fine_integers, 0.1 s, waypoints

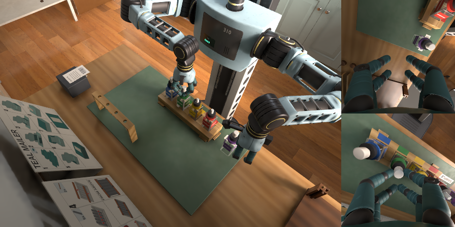R 350 24 972, -1 1 -100, -51 86 1, 16, tips 18 -15 130, 19 17 131, -19 6 128, -19 -8 128. L 432 364 1026, -1 0 -100, -94 -35 0, 30, tips 19 24 131, 19 -23 131, -19 -23 131, -19 23 131. Base. Camera 803 404 1659, -40 -40 -83, -71 70 1
34958,2450,97180,8235,-30281,-147,1632,1824,-1533,13048,1857,1719,13073,-1857,597,12782,-1857,-777,12773,43213,36401,102562,25821,-17863,-89,3040,1884,2352,13077,1857,-2308,13089,-1857,-2286,13095,-1857,2282,13099,0,0,0

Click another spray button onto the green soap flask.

35002,2475,97022,8236,-30288,-142,2043,1824,-1857,13045,1857,2032,13065,-1857,915,12761,-1857,-1099,12754,43223,36376,102536,25821,-17863,-91,3022,1884,2339,13076,1857,-2317,13084,-1857,-2317,13102,-1857,2220,13102,56,-4,0
